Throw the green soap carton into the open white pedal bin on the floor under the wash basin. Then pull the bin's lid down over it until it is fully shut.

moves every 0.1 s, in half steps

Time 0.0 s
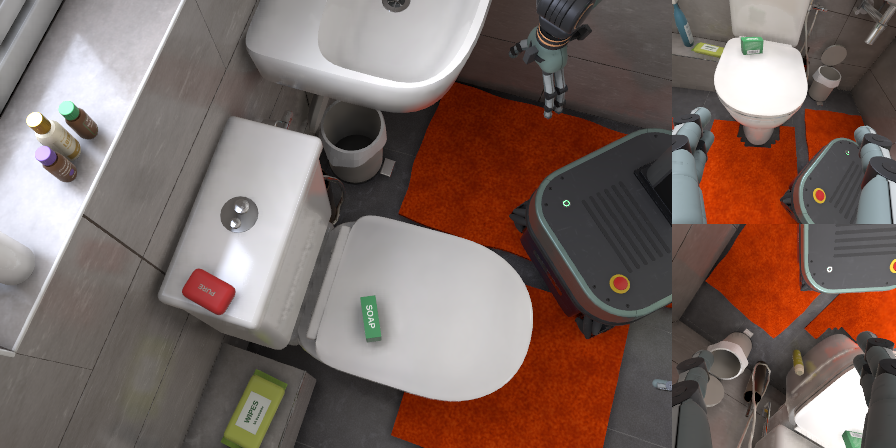C571 R577781415500600500544500410126t500425646i512574647m488574647e632735471 L625781285425553538536485592126t500575645i512426647m488426647e728698263

L500498500
R500502500 L500502500
R500508502e500508502 L500508500e500508500
R500516502e498516504 L500516502e498514498
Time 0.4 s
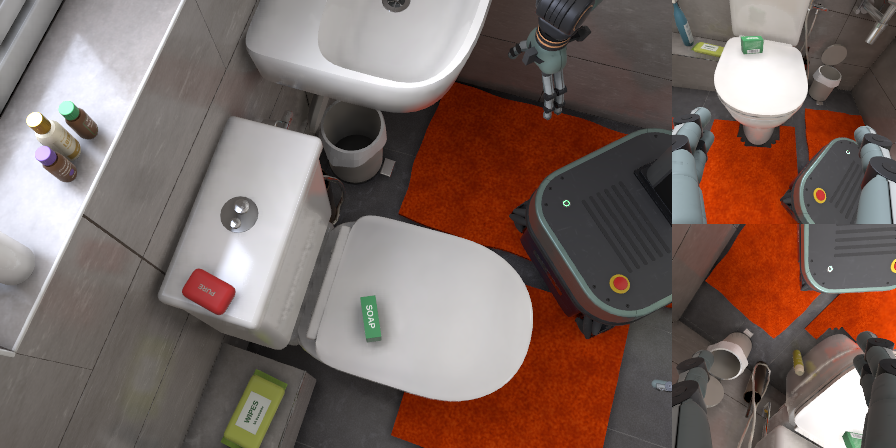C571 R577783415500600500544500410126t500425646i512574647m488574647e632736470 L625782284425553539536485592126t500575645i512426647m488426647e729699263

R502524502e498526502 L500524502e498524496
R500530500e500532500 L500532502e500532500
R500538500e500540500 L500540500e502542502
R500546500e504544496 L500546500e504552510
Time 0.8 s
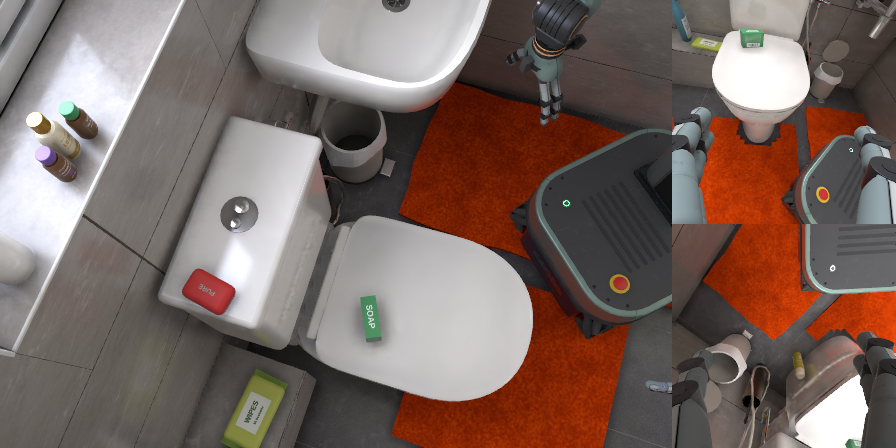C571 R577790415500600500544500410126t500425646i512574647m488574647e632743471 L625790284425553539536485592126t500575645i512426647m488426647e729705263

R500556500e510548493 L500554500e509566522
R500550500e506544496 L500548502e505558514
R502544502e502542500 L500544502e502550506
R500542502e500542500 L500542502e500542500
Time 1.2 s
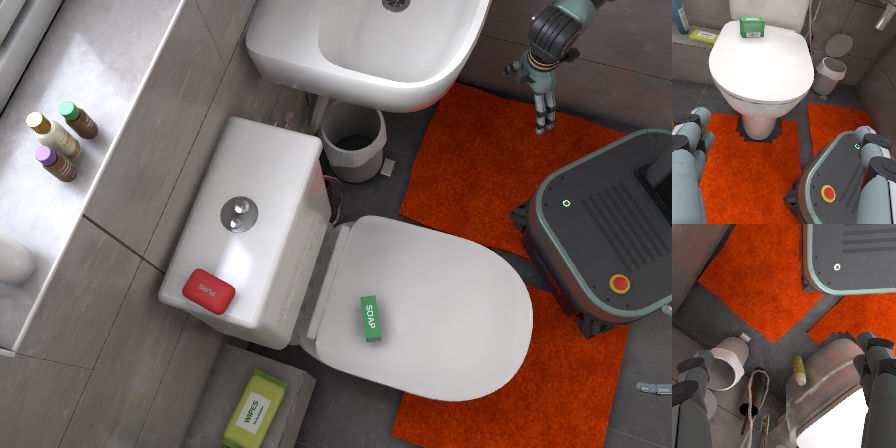C571 R578801415500600500544500410126t500425646i512574647m488574647e633752470 L625801285425553538536485592126t500575645i512426647m488426647e730718266

R500542500e500542500 L500542500e500542500
R500540500e498542500 L500538500e498538496
R500536500e498540502 L500536500e498534494
R500540500e500542500 L500540500e500542498
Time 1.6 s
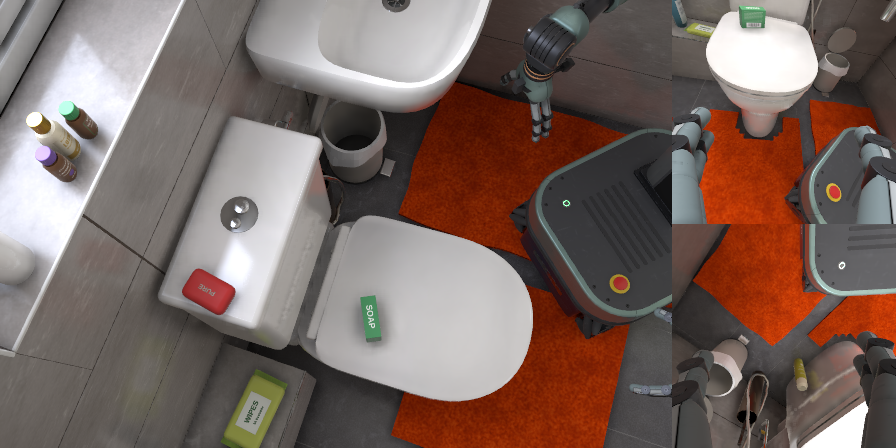C571 R577810415500600500544500410126t500425646i512574647m488574647e633761470 L625809285425553539536485592126t500575645i512426647m488426647e730726266

R500540500e500542500 L500540502e500542500
R500540500e498542502 L500538502e500540498
R500542500e500542500 L500542500e500544500
R500540500e500542500 L500540500e500542500
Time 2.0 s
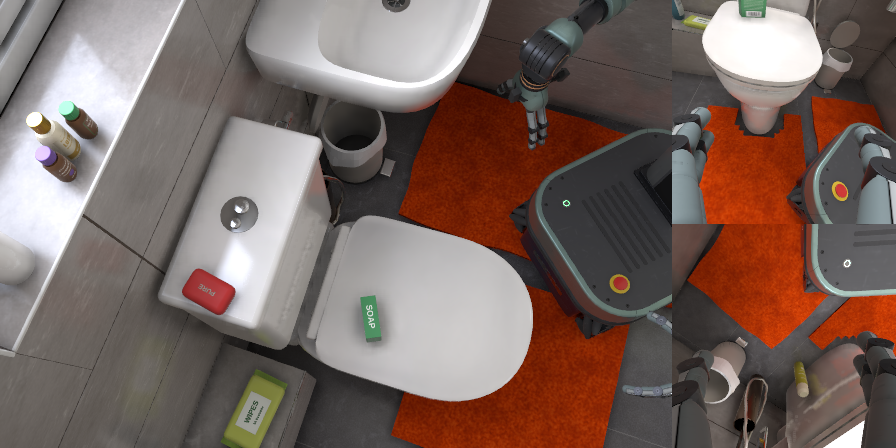C571 R577818415500600500544500410126t500425646i512574647m488574647e633770470 L625818284425553538536485592126t500575645i512426647m488426647e730735266

R500540502e500540502 L500540500e500540498
R500542502e500542500 L500542502e500544502
R500542500e500542500 L500542500e500544500
R500540500e500542500 L500540500e498538496
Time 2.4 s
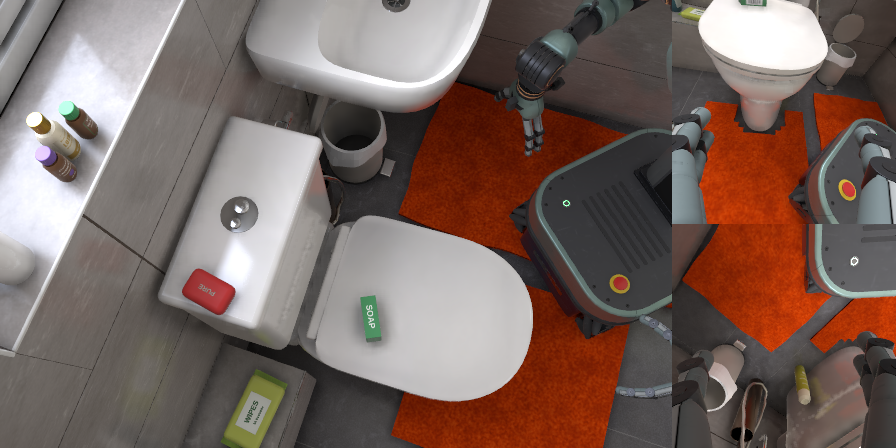C571 R577827415500600500544500410126t500425646i512574647m488574647e633779470 L625827284425553538536485592126t500575645i512426647m488426647e730744266

R500540500e500542502 L500540500e498540496
R500544500e500544500 L500542502e500544502
R500542500e502542500 L500542502e500544502
R500540500e500542500 L500540500e500542500
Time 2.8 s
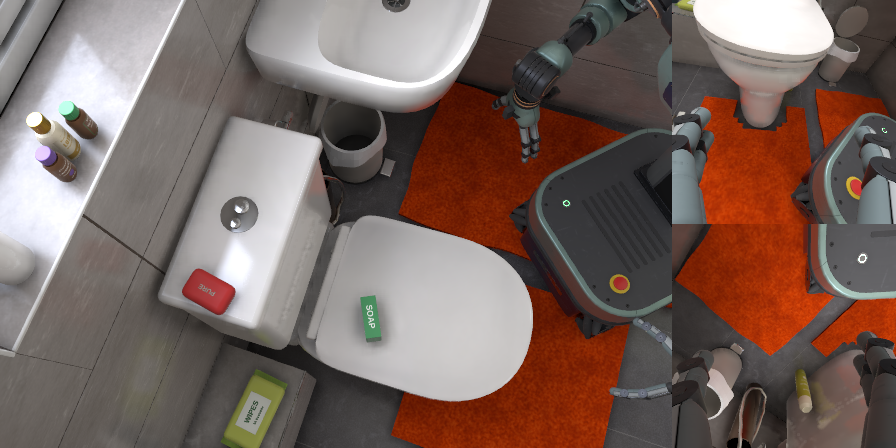C571 R577836415500600500544500410126t500425646i512574647m488574647e633788470 L625836285425553539536484592126t500575645i512426647m488426647e730753266

R500540502e500540502 L500540500e500540498
R500542502e500542500 L500540500e500542500
R502542500e502542500 L500542500e500542500
R500542500e500542500 L500542500e500542500
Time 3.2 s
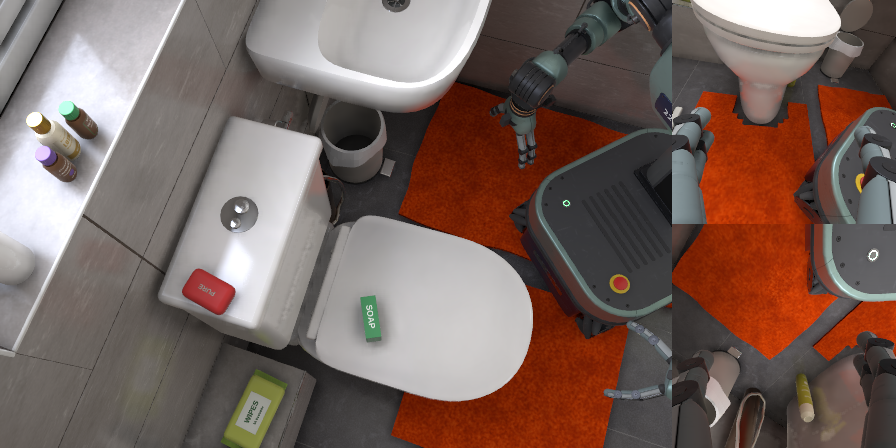C571 R577845415500600500544500410126t500425646i512574647m488574647e633797470 L625845285425553538536485592126t500575645i512426647m488426647e730762266

R500540500e498542502 L500540500e498540496
R500540500e498542502 L500540502e498540496
R500536500e496540504 L500536502e496532492
R500532500e492538506 L500530500e493522480
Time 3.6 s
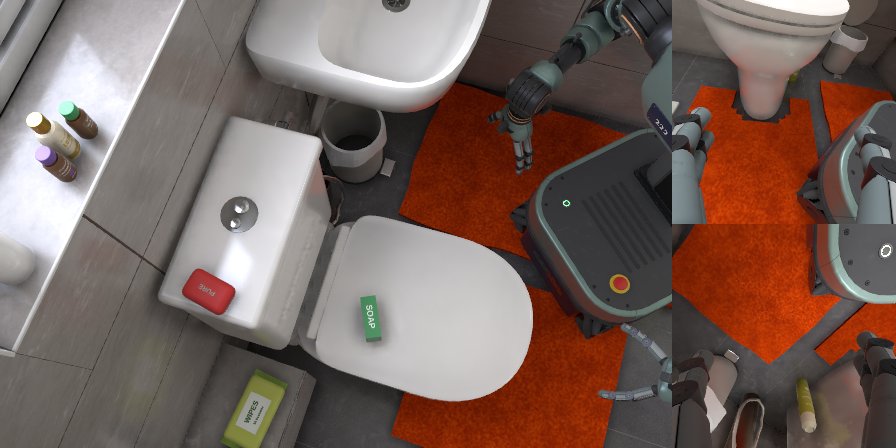C571 R577854415500600500544500410126t500425646i512574647m488574647e633806470 L625853285425553538536485592126t500575645i512426647m488426647e729770265

R500524500e494530506 L500522500e493514482
R500514500e496516504 L500514500e496510492
hold
hold
hold
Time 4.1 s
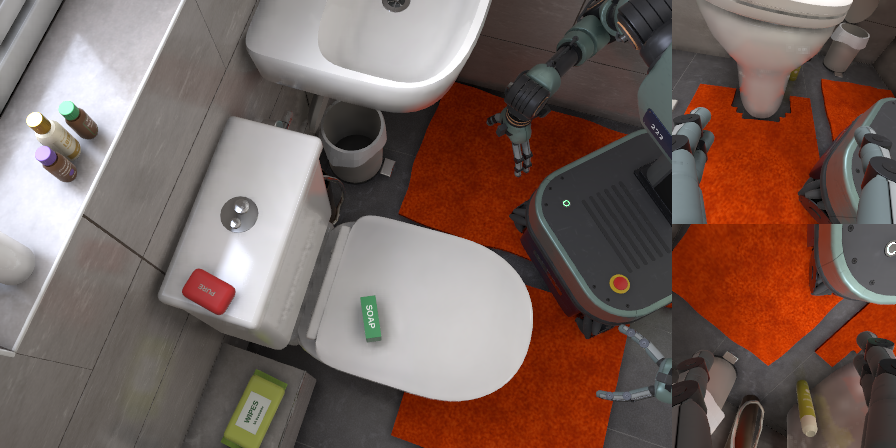C571 R577856415500600500544500410126t500425646i512574647m488574647e632810471 L625856285425553539536485592126t500575645i512426647m488426647e728772263

hold
R489494487496506500500t500502500i500499500m500499500
R475488471492514500500t500506503i500495502m500495502
R462482454488522503500t500503500i500497500m500497500
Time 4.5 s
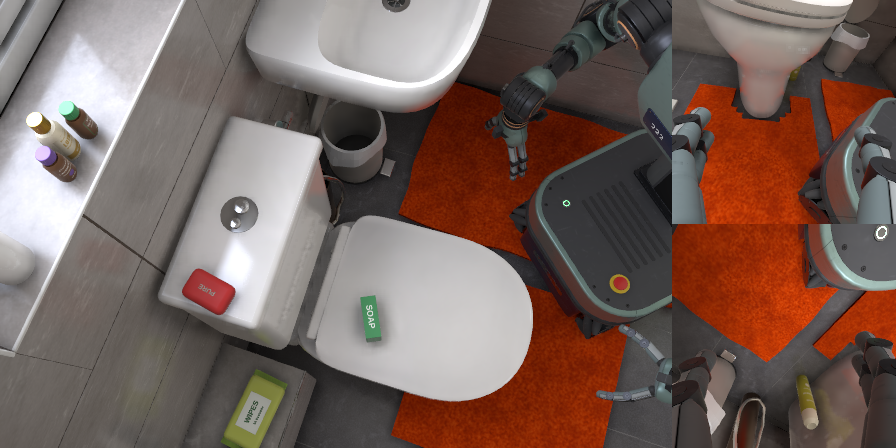C571 R574854410500600496538497408126t500428647i512571648m488571648e630812468 L625856285425553539536484592126t500575645i512426647m488426647e728772263

R457480446486528507500t500508499i500492499m500492499
R455478442485530513500t500506500i500499500m500499500
R451476440485530517500t500511503i500492502m500492502
R451474438485532517500t500502499i500495499m500495499
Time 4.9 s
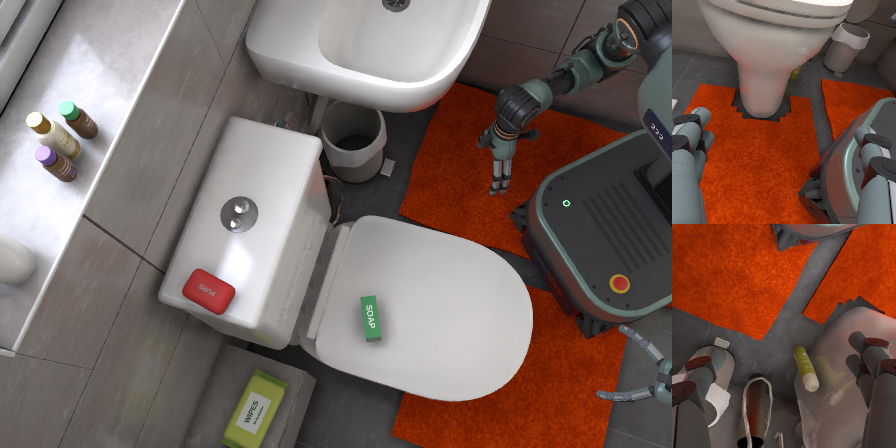C571 R564850398489598487519489402110t500438648i512565648m488565648e629820452 L624856284425553538536485592126t500575645i512426647m488426647e728772263

R451474440485532517500t500506498i500491499m500491499
R449472437483532515500t500505497i500493498m500493498
R449472437481530511500t500507499i500490499m500490499
R453472442478530507500t500506500i500490500m500490500
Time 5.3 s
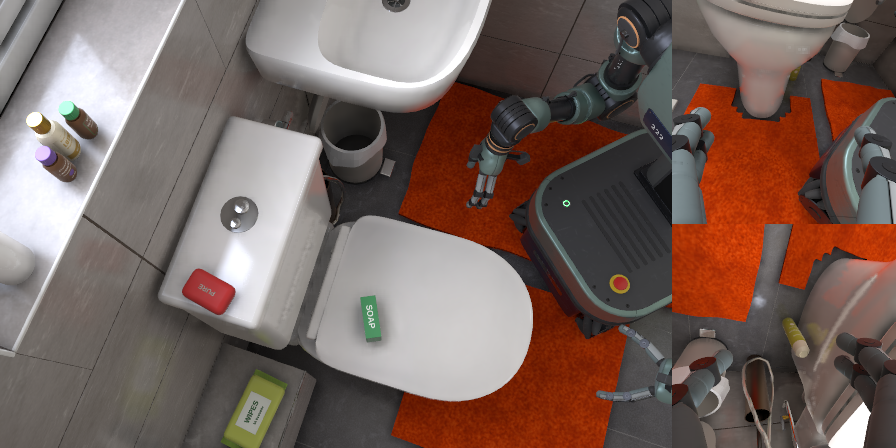C571 R553844384476595479497477403092t500444645i512553646m488553646e630825431 L625856284425553539536484592126t500575645i512426647m488426647e728772263

R455472446476530505500t500507500
R458474450474528503500t500507500i500495500m500495500
R462474454474526501500t500507500i500495500m500495500
R466476456472526499500t500507500i500495500m500495500
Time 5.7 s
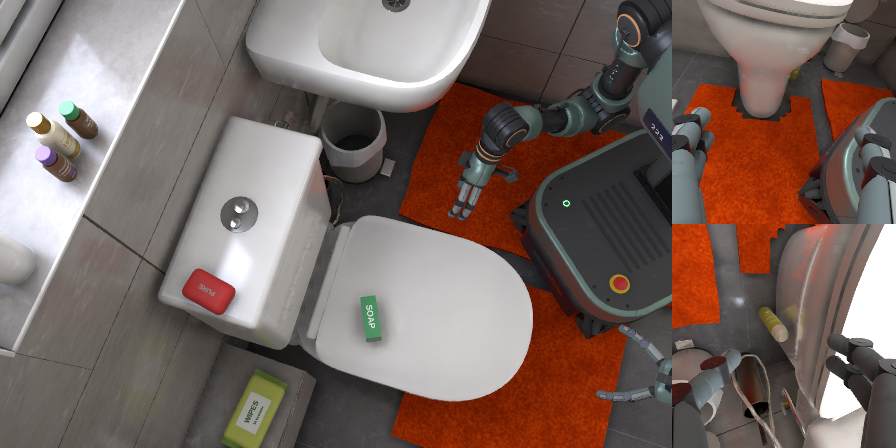C571 R544838373469590468478460411077t500452646i512546647m488546647e625826422 L625856284425553539536484592126t500575645i512426647m488426647e728772263

R468476458472528497500t500506500i500495500m500495500
R472476463472528497500t500501500i500496500m500496500
R472476463472526497500t500501500i500497500m500497500
R472478465472526497500i500499500m500499500
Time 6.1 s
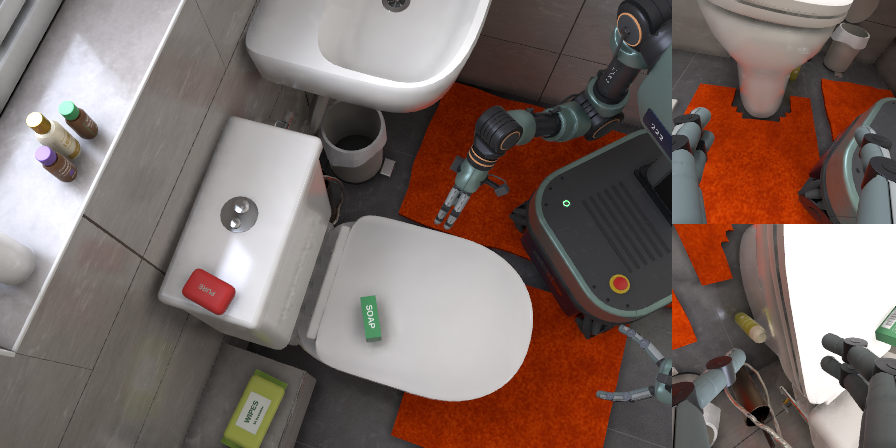C571 R538834365464583457460445427070t500455646i512542647m488542647e621826419 L625856284425553539536484592126t500575645i512426647m488426647e728772263

R474478465472526497500t500508500i500495500m500495500
R476478467472524497500t500502500i500499500m500499500
R474480465472524497500t500506500i500495500m500495500
R474482465472524495500t500498500i500501500m500501500
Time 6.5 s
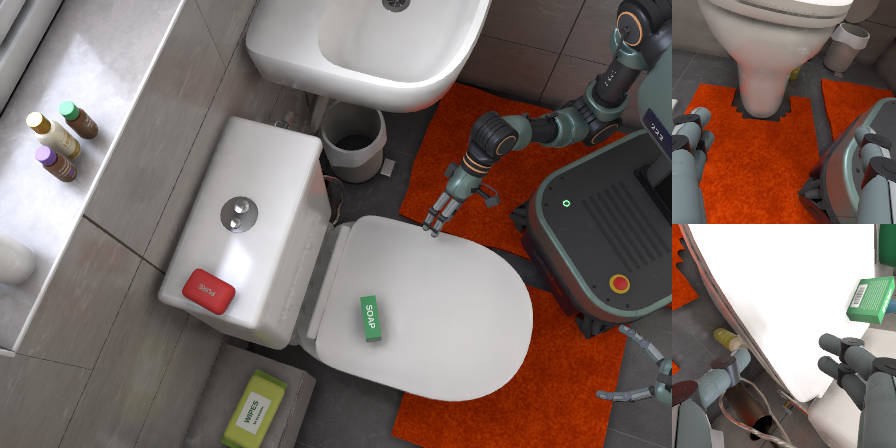C571 R532829357458575448447434447061t500461646i512539647m488539647e619826415 L624856284425553539536484592126t500575645i512426647m488426647e728772263

R474482465472526495500
R474484465470524493500
R472486461468520492500t500499500
R468490458466518492500
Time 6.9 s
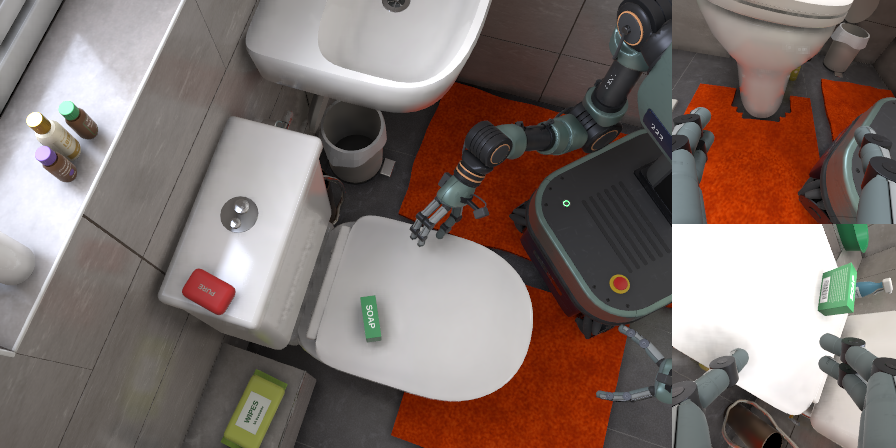C571 R526826348453565440436428472065t500458646i512540647m488540647e618825411 L624856284425553539536484592126t500575645i512426647m488426647e728772263

R466492456466516490500
R466494456467514488500
R464494452467512486500
R460496450467510484500
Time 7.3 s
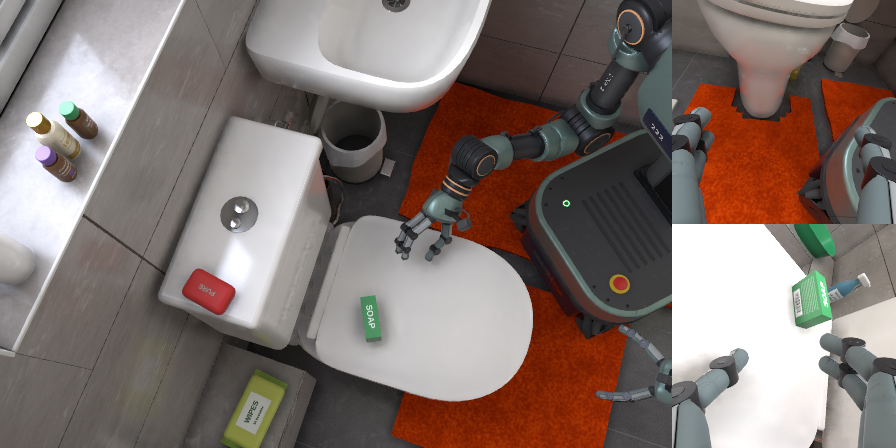C571 R518825338452554431428431496065t500458646i512540647m488540647e614824409 L624856284425553539536484592126t500575645i512426647m488426647e728772263

R458494450469508480500
R456492450471504477500
R457492448475500473500
R457492448479494469500
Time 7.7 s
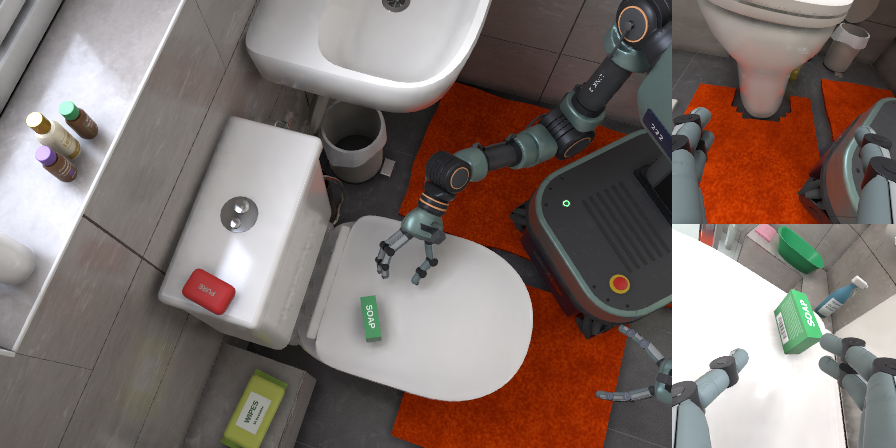C571 R509824326460548422416446510065t500458646i512540647m488540647e602821406 L624856284425553539536484592126t500575645i512426647m488426647e728772263

R456492452486492467500
R454492452490490465500
R456492454492490466500
R460492458494492468500
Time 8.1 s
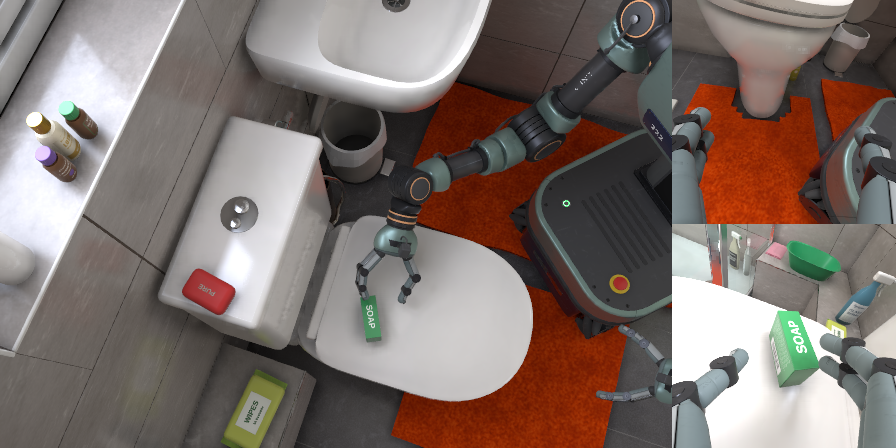C571 R500823316478549416405469507065t500458646i512540647m488540647e584812401 L624856284425553539536484592126t500575645i512426647m488426647e728772263

R464494462495494472500
R474496469497496478500
R483496479499498484500
R492496492500498492500
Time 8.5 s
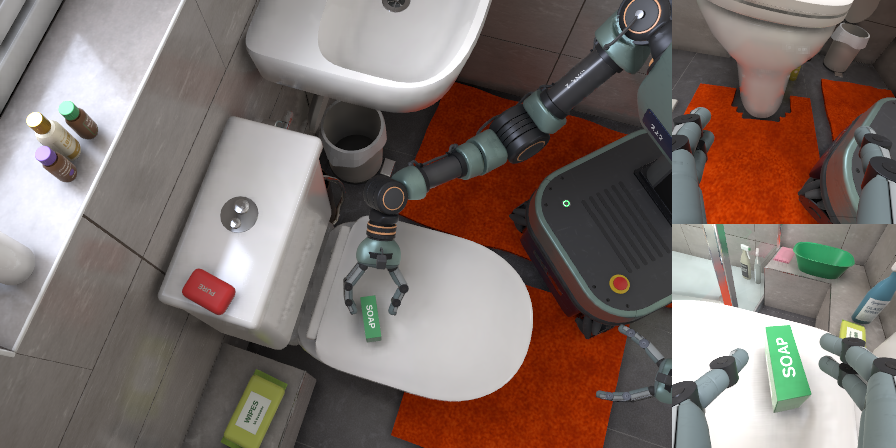C571 R495822310488551415401484505065t500458646i512540647m488540647e573803396 L624856284425553539536484592126t500575645i512426647m488426647e728772263

R498496498
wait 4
R500496502
hold
hold
hold
R500512498t500505500i500495500m500495500
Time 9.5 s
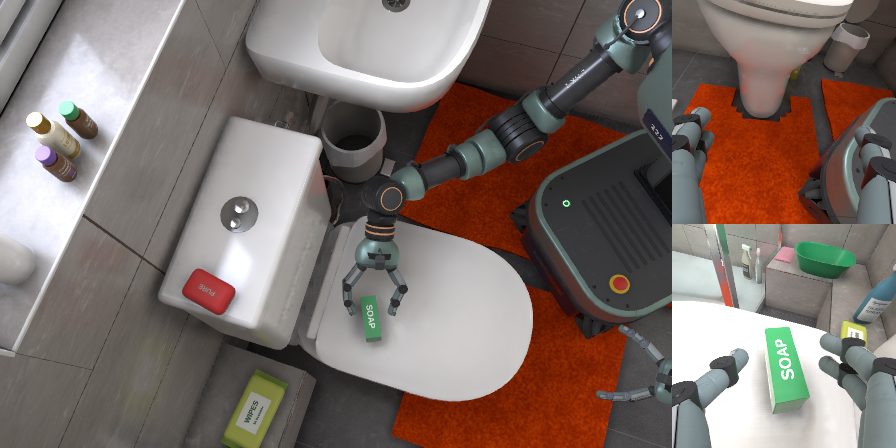C571 R495822310488551415401484504065t500458646i512540647m488540647e572801396 L624856284425553539536484592126t500575645i512426647m488426647e728772263

R498528494
R498540492502498498500t500505500i500495500m500495500
R496540492t500505500i500495500m500495500
R498536492502498500500t500505500i500495500m500495500
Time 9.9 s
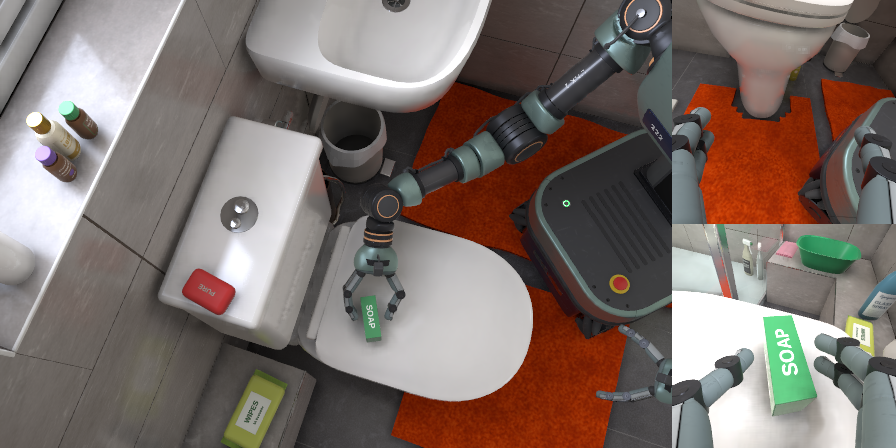C571 R494829308489552415401485503054t500464646i512535647m488535647e571800395 L624856284425553539536484592126t500575645i512426647m488426647e728772263

R498526496t500505500i500495500m500495500
R498512498t500505500i500495500m500495500
Rt500505500i500495500m500495500
R502498502t500506500i500495500m500495500
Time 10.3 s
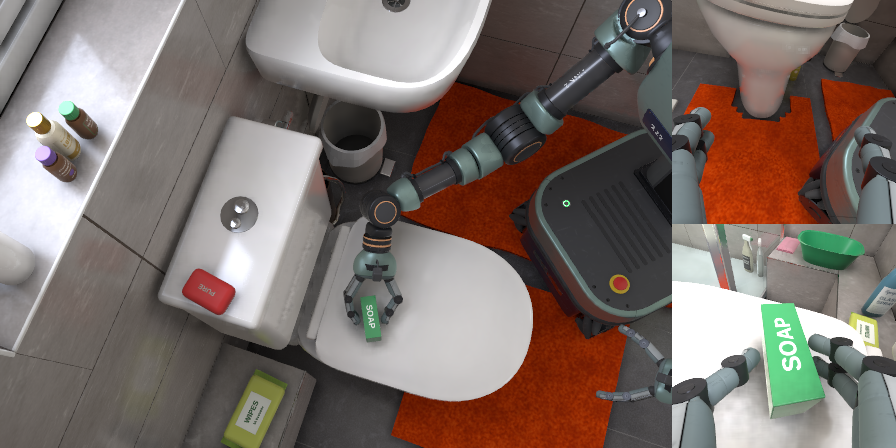C571 R494833307490552415401485503043t500470646i512529647m488529647e570799394 L624856284425553539536484592126t500575645i512426647m488426647e728772263

Rt500506500i500495500m500495500
Rt500506500i500495500m500495500
Rt500506500i500495500m500495500
Rt500501500i500498500m500495500
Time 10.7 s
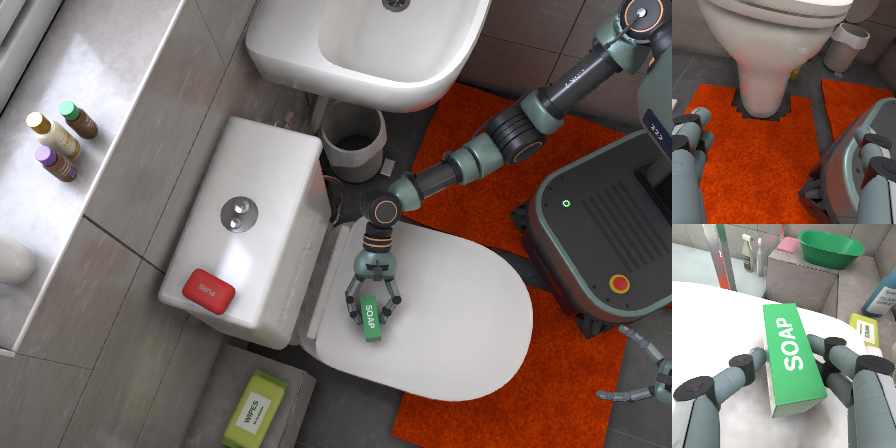C571 R494833307490552415401485503031t500476646i512525647m488524647e570799394 L624856284425553539536484592126t500575645i512426647m488426647e728772263

R500494502t500502499m500499499
R502476506496502502500t500505498i500496499m500497499
R501454512494504502500t500510497i500494498m500495498
R503440522490508502500t500510497i500493498m500493498
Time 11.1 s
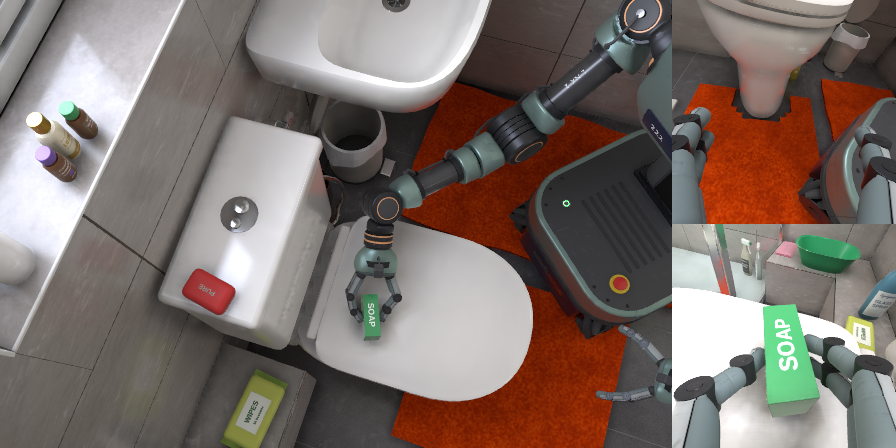C571 R494829308488550414401484504029t500477645i512523647m488523647e571801395 L624856284425553539536484592126t500575645i512426647m488426647e728772263

R506436532488512503500
R514454549486520503500m500493498
R521476563486528503500
R526496573486532503500
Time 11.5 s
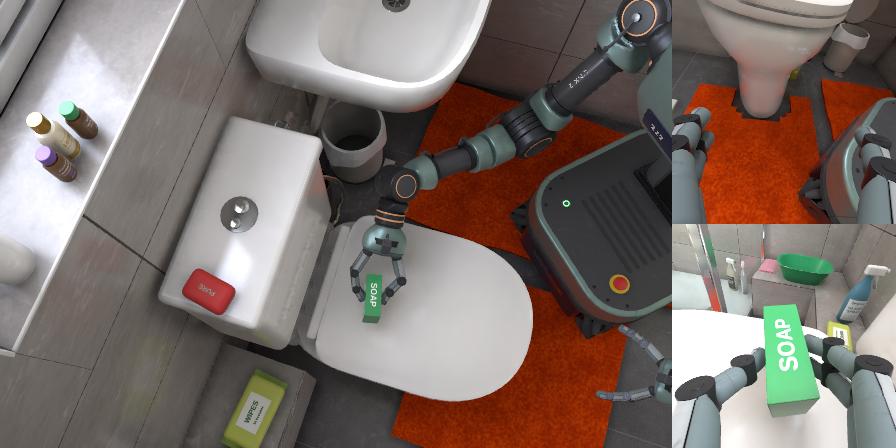C571 R496820318475543413403483519029t500478645i512523647m488523646e581811403 L624856284425553539536484592126t500575645i512426647m488426647e728772263

R530504576486534505500
R530508576490534506500
R532508580494536504500
R534506584498536500500
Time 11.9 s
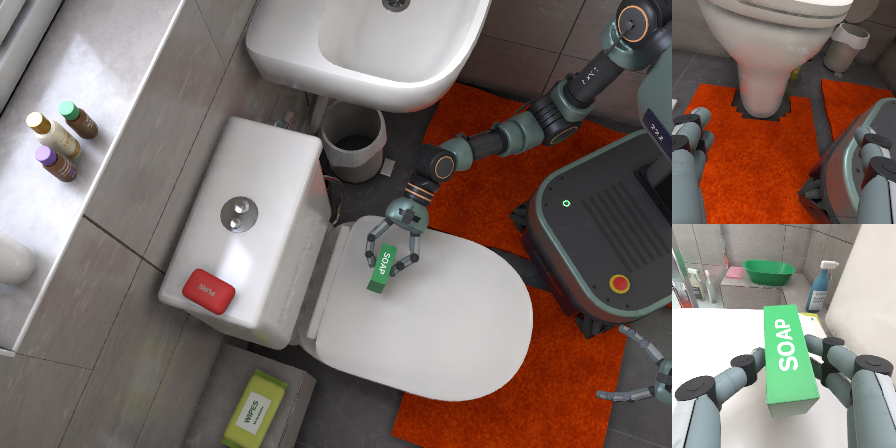C571 R502821334452535420412483545029t500478645i512523647m488523646e599822415 L624856284425553539536484592126t500575645i512426647m488426647e728772263

R536504590504536498500
R536500592508534494500
R535500594510534493500
R534498590513532489500
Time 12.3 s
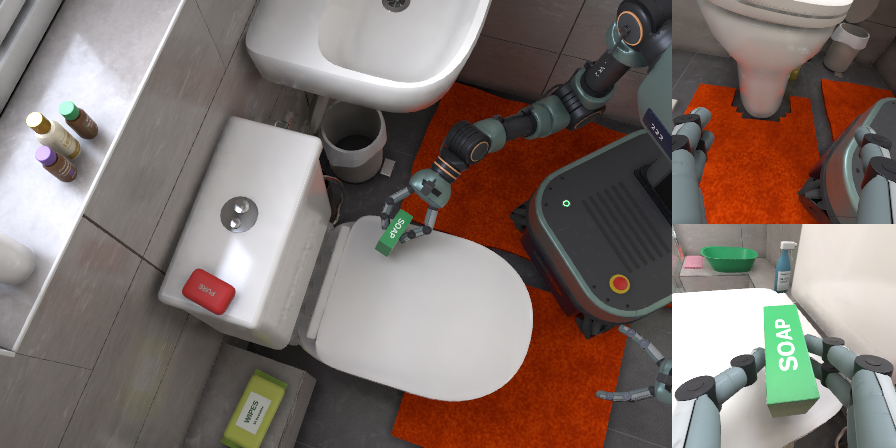C571 R509822354435541436426483565029t500478645i512523647m488523646e613825426 L624856284425553539536484592126t500575645i512426647m488426647e728773263

R534498590515532487500
R532498592513534487500
R530502592511534489500
R524508591509536488500
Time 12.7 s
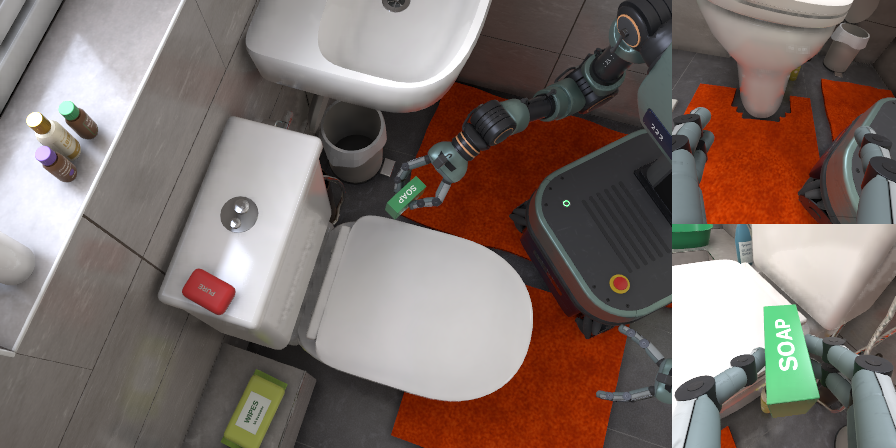C571 R516822373426552457441483579029t500478645i512523647m488523646e621825437 L624856284425553539536484592126t500575645i512426647m488426647e728773263

R514516587506536490500
R494530580504536490500
R476542575502538492500
R464552572502538494500
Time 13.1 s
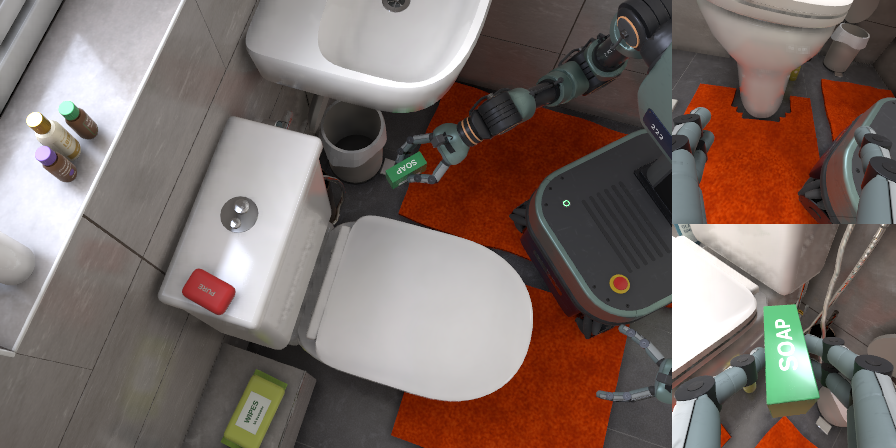C571 R515828391421558478463483591029t500478645i512523647m488523646e622823446 L625856284425553539536484592126t500575645i512426647m488426647e728773263

R461556568500538494500
R461558568500538494500
R461558568500538496500
R459558568500538498500
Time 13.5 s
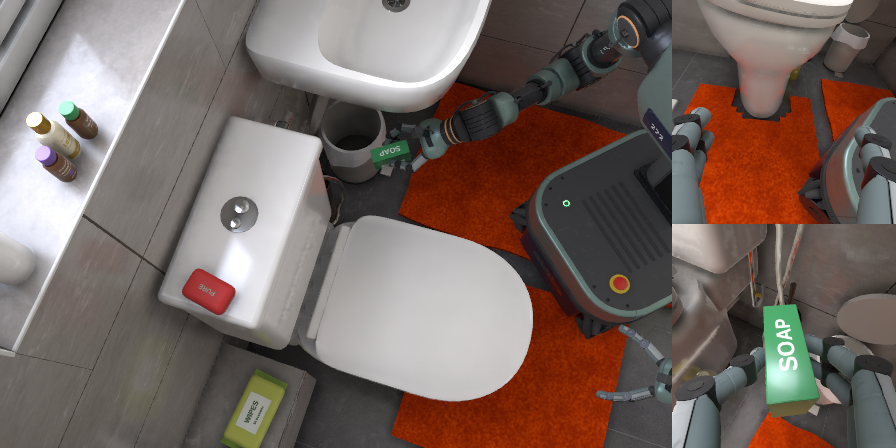C571 R507841406421561500488484598029t500478645i512523647m488523646e618822448 L624856284425553539536484592126t500575645i512426647m488426647e728773263

R461558566500538498500
R461558566500538498500
R461558566500536498500
R459558568500536498500
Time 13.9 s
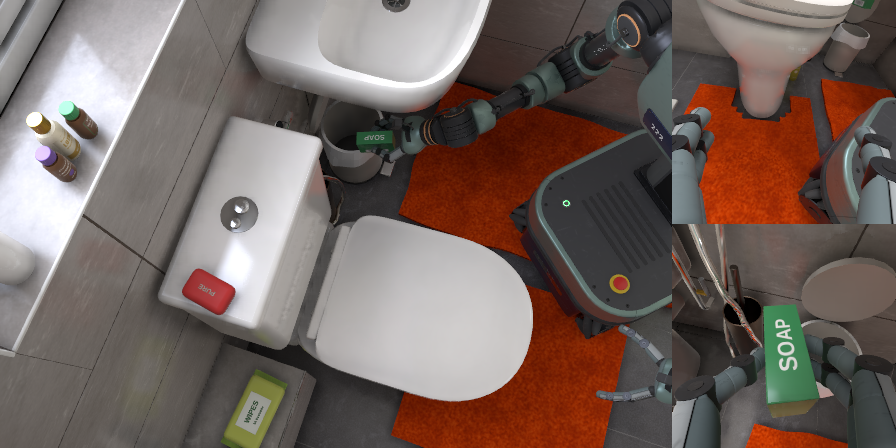C571 R498854420425562521515484598029t500478645i512523647m488523646e612822446 L624856284425553539536484592126t500575645i512426647m488426647e728772263

R459558568500538498500
R459558568500538498500
R461558566500536498500
R463562566500534498500
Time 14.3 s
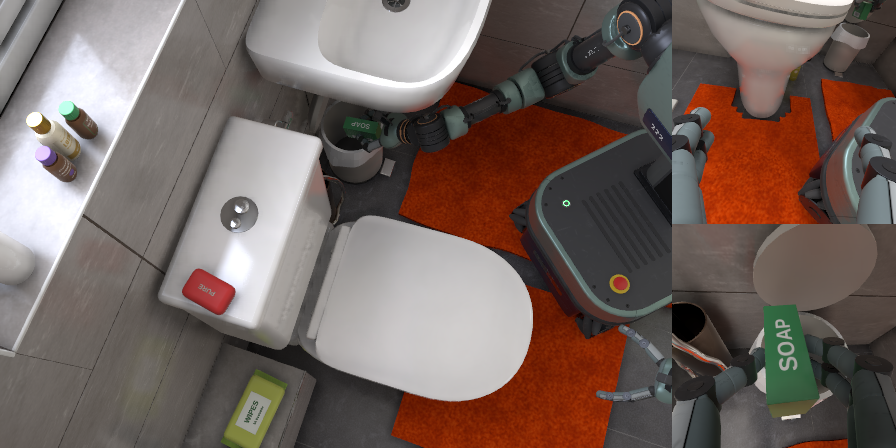C571 R489867435434563541540484590029t500478645i512523647m488523646e601821442 L624856284425553539536484592126t500575645i512426647m488426647e728772263

R469562563498528498500
R479562553498518498500
R488558545500512500500
R494548532500506500500
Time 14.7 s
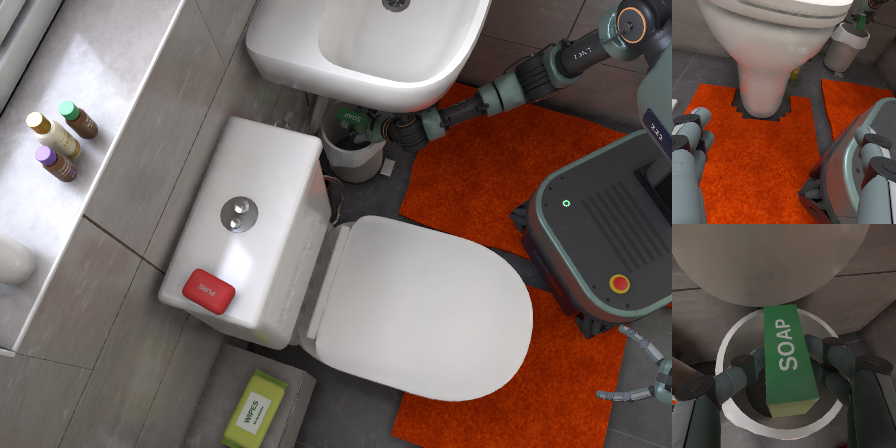C571 R485880447442564550554484583029t500478645i512523647m488523646e591818438 L624856284425553538536485592126t500575645i512426647m488426647e728772263

R497534520
R499518512
hold
hold
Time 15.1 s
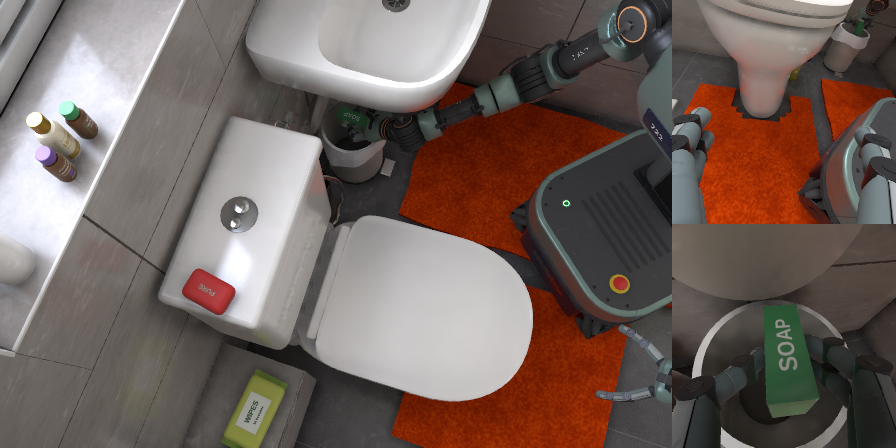C571 R484885450442564550554484583029t500478645i512523647m488523646e589817438 L624856285425553539536484592126t500575645i512426647m488426647e728772263

hold
R502496500t500504499i500497499m500497499
R500494500t500499500i500499500m500499500
R500490500t500498500i500502500m500502500
R498484500t500498500i500503500m500503500
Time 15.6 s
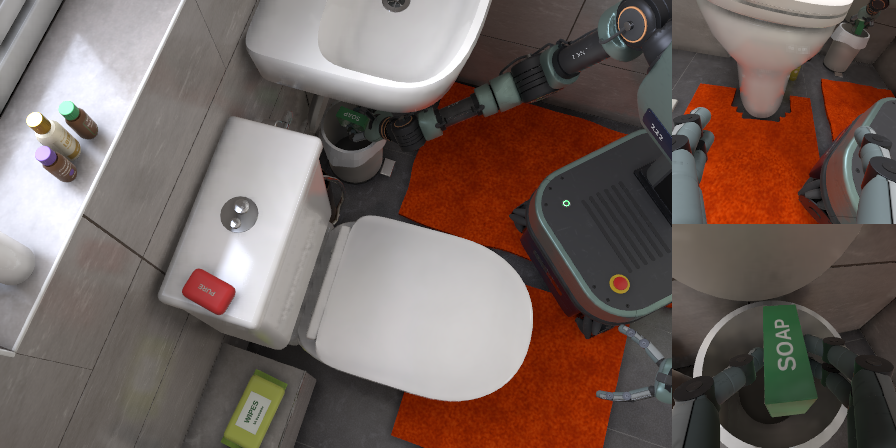C571 R484884450442564550554484583031t500475646i512524647m488524646e590817438 L624856285425553539536484592126t500575645i512426647m488426647e728773263

R494468502504500498500t500497500i500504500m500504500
R486450503510498496500t500499500i500501500m500501500
R476426503514496495500t500495500i500504500m500504500
R474410501516496491500
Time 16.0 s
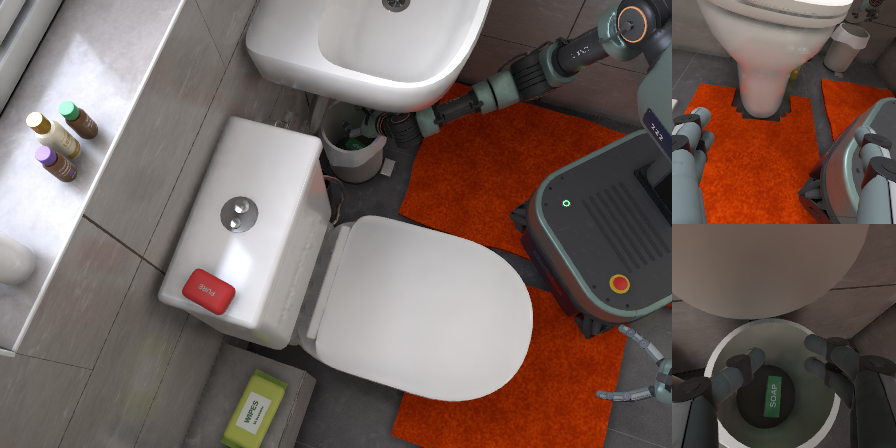C571 R481875450443563553553478582037t500473646i512527647m488527646e589817439 L624856284425553539536484592126t500575645i512426647m488426647e728773263

R474394499515494487500t500496500
R478392497513490487500
R478386495511486487500
R476394497511486487500
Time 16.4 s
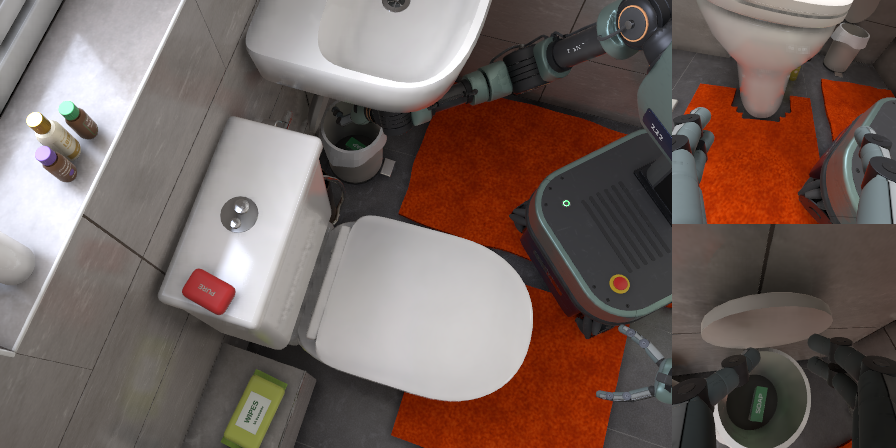C571 R476852450445563555544465583044t500469646i512530647m488530646e584814442 L624856284425553539536484592126t500575645i512426647m488426647e728773263

R458414508510496493500
R445444517510508498500
R447470519510512502500
R461488518510508504500
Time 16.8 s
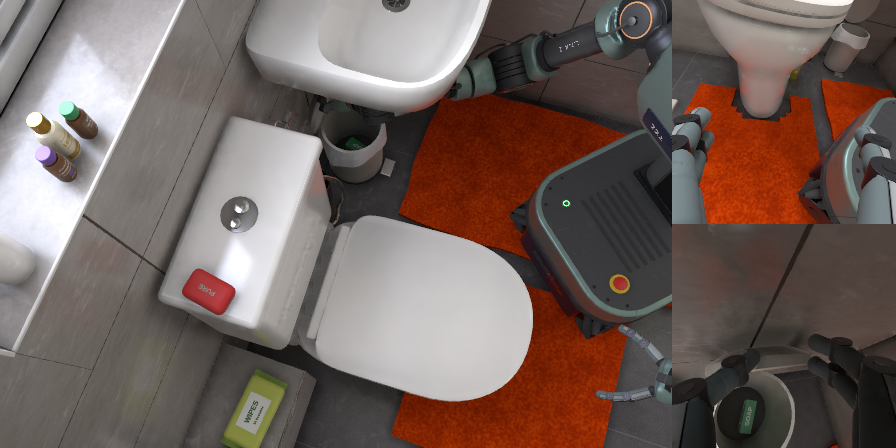C571 R467839452448560561544458579044t500469646i512530647m488530646e573807438 L624856284425553538536484592126t500575645i512426647m488426647e728772263

R479498511506504502500
R494498504
hold
hold
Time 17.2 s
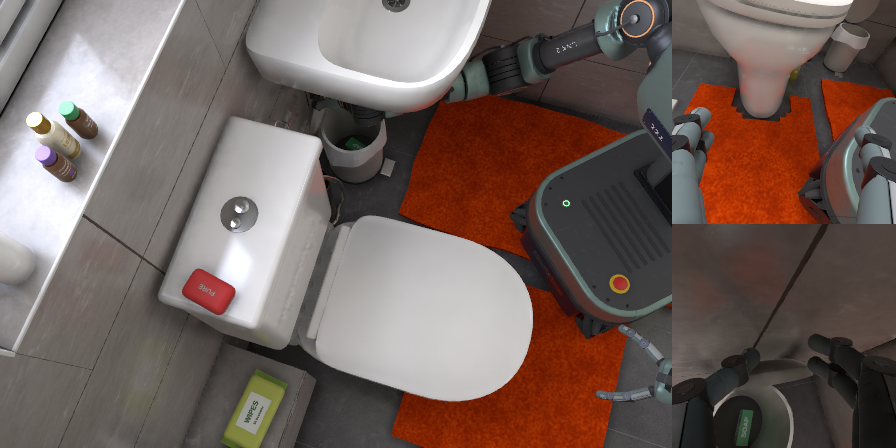C571 R464839454449558563546456577044t500469646i512530647m488530646e571806436 L624856285425553539536485592126t500575645i512426647m488426647e728772263

R491514514
R483528523502498500500
R483536525
R491534518
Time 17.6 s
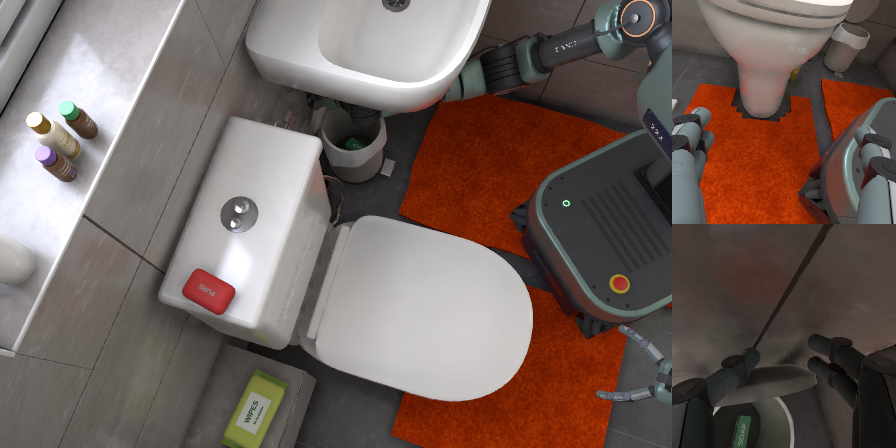C571 R461844457448557563545455577044t500469646i512530647m488530646e569804435 L624856285425553539536484592126t500575645i512426647m488426647e728772263

R504528506
R518524495
R533520488
R543518484500502500500
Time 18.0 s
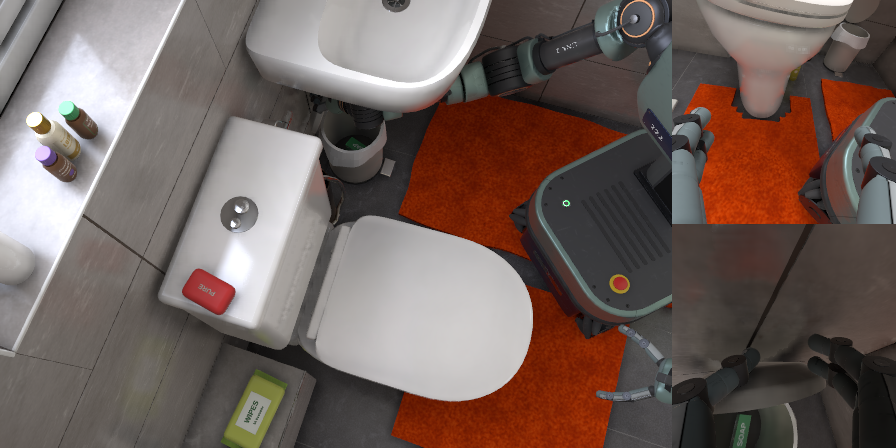C571 R464850457448557563545455577044t500469646i512530647m488530646e572807436 L624856285425553539536484592126t500575645i512426647m488426647e728772263

R553524485
R557532487500502500500
R563542487
R569548485t500496500i500504500m500504500
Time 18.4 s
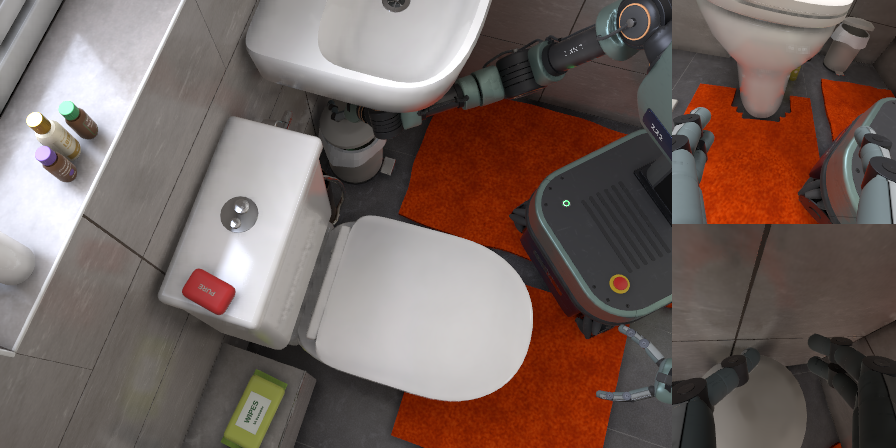C571 R476856454449557564546455577044t500469646i512530647m488530646e581813438 L624856285425553539536484592126t500575645i512426647m488426647e728772263

R581548480t500492500i500508500m500508500
R591540476502500502500t500497500i500503500m500504500
R599536473t500491500i500509500m500509500
R599532473t500496500i500504500m500504500
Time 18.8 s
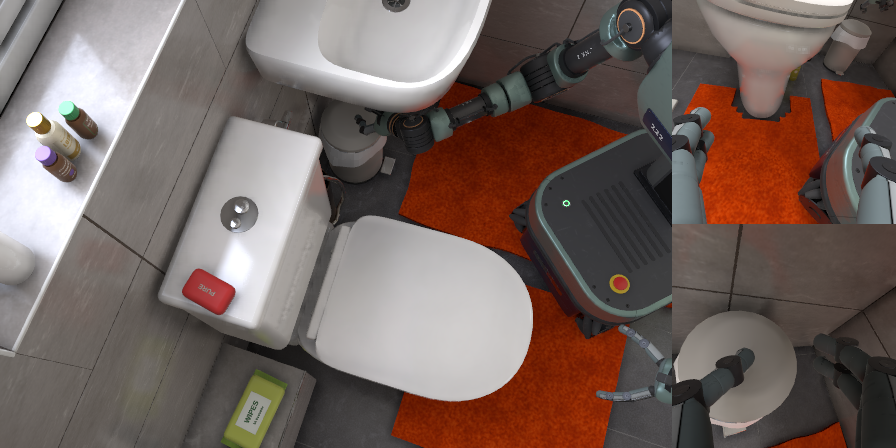C571 R494866449448556564546455576056t500463646i512536647m488536647e598820440 L624856284425553539536484592126t500575645i512426647m488426647e728773263

R600524471t500489500i500511500m500511500
R600516467t500497500i500504500m500503500
R594504465502500500500t500490500i500510500m500510500
R580492464t500496500i500504500m500504500
